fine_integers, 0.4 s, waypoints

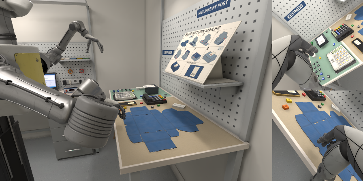R 464 -16 60, 0 0 -100, 91 41 0, 104, tips 9 -10 133, 25 112 135, 7 113 135, -11 113 131. L 369 565 426, 0 0 -100, -100 0 0, 104, tips 9 10 133, 25 -112 135, 7 -113 135, -11 -113 131. Base. Camera 453 -728 425, 20 94 -28, 98 -21 -2
46422,-1558,6013,-17077,-26344,-7,10370,875,-1005,13305,2488,11231,13490,650,11273,13532,-1137,11318,13131,36942,56488,42595,22187,-22205,6,10370,876,996,13308,2490,-11244,13485,651,-11259,13531,-1134,-11324,13129,0,0,0

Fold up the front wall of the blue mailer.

46413,-1564,6021,-17043,-26372,20,7723,1892,5173,13244,2749,14138,11802,600,13862,12884,-1337,12984,12531,36968,56496,42578,22197,-22214,6,10370,876,996,13308,2489,-11244,13485,651,-11259,13531,-1134,-11324,13129,0,-2,3
